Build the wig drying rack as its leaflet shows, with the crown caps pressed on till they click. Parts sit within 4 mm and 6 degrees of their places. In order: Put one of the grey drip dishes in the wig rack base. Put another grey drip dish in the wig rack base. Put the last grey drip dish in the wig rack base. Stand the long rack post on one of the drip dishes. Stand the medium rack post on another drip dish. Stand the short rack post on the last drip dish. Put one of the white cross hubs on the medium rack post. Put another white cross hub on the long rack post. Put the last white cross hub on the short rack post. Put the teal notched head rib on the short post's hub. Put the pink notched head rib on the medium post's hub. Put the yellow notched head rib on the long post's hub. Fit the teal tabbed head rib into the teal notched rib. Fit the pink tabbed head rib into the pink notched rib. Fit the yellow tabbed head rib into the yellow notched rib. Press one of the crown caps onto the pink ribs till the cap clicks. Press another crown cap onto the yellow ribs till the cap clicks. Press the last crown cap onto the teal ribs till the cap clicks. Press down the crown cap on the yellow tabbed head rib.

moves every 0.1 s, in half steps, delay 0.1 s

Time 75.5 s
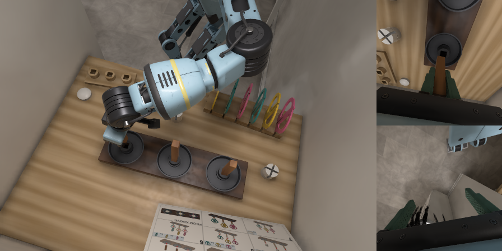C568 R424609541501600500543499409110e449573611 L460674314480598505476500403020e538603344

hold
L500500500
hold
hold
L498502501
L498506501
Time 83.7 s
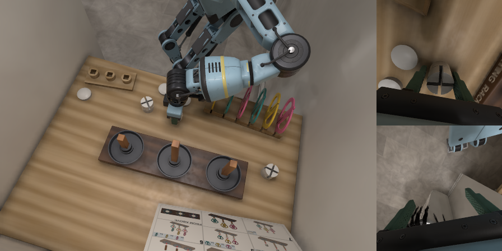C568 R424609541501600500543499410110e449573611 L502705349500600500482500402046e573624358

L500500500500500500490
L500500500500500500490
L500500500500500500490
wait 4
L501476497
L505452491500502500500
L521438472500504500500
L538432451500506500500
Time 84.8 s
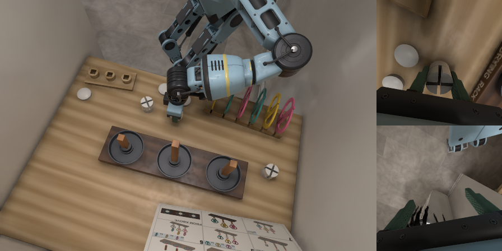C568 R424609541501600500543499409110e449573611 L503698347500600500481500402045e578626361

L548430438500506500500e531510528
L548428434500508500500e521504519
L550428433499508498500e514500512
L550428433499506498500
L552430432499506498500
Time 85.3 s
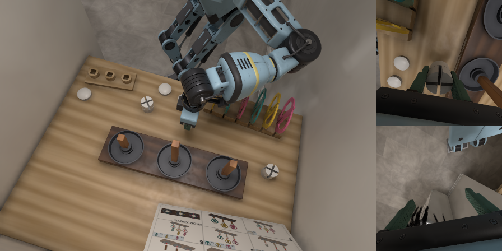C568 R424610541501600500543499410110e449573611 L517676328499600500474500403045e584628366

L552430432500508500500
L551430431500508500500
L552430428499508498500
L553434430499508498500e488468483
L552440428499508498500e485460480
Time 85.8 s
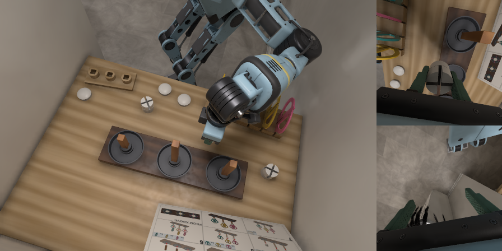C568 R424609541501600500543499410110e449573611 L531657310499600501467500406045e582624364

L553456425497508499500e479466476
L552476428497508499500
L538504447
L520522470
L509520485
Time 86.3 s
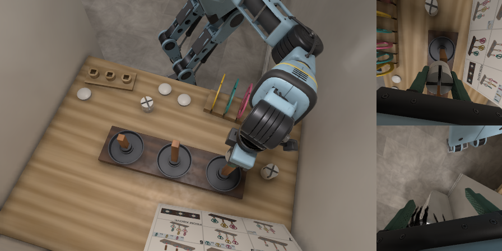C568 R424609541501600500543499410110e449573611 L543654295499600500462500407045e577619360

hold
hold
L500500500500502500500
hold
hold
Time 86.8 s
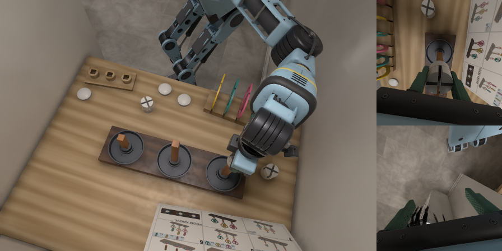C568 R424609541501600500543499410110e449573611 L543654294500600500461500408045e577619360

hold
L498502501
L499506498
L499508498
L500510500
L500510500
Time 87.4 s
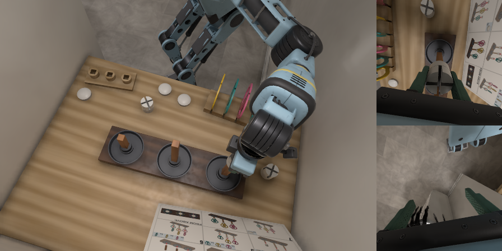C568 R424609541501600500543499409110e449573611 L543657294500600500462500408045e578619360

L500510500
L500510500
L500510500
L500510500
L500510500
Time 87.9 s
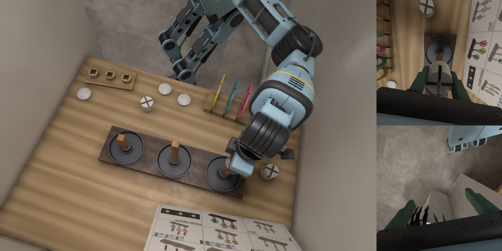C568 R424609541501600500543499409110e449573611 L543659294500600500462500408045e578620360

L500510500
L500510500
L500510500
L500508500
L500508500
